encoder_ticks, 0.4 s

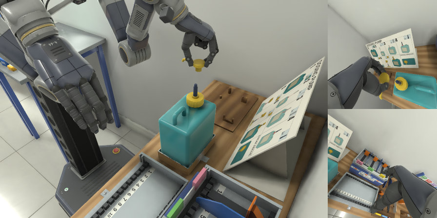R joints -24 52 21 106 -22 -115 -11, 517 -154 397, 0 0 -100, 100 0 0, 96, tips 15 -12 123, 21 106 124, 4 106 125, -13 107 122, -28 104 102. L joints -10 42 -3 99 -31 -115 36, 528 197 336, 0 0 -100, -73 -68 0, 26, tips 15 -25 124, 23 -67 126, 5 -66 125, -10 -43 56, -22 -41 51. Torso joints 692. Base. Camera 878 -307 694, -53 53 -66, 74 67 -5
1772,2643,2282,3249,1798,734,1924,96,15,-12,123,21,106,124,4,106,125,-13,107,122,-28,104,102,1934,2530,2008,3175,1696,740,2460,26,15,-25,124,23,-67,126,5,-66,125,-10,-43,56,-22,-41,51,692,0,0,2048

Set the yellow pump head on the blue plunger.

1772,2643,2283,3249,1799,734,1923,96,15,-12,123,21,106,124,4,106,125,-13,107,122,-28,104,102,1902,2504,2009,3156,1688,768,2502,11,18,-62,108,21,-46,118,5,-48,117,-10,-42,56,-21,-41,51,692,0,0,2048
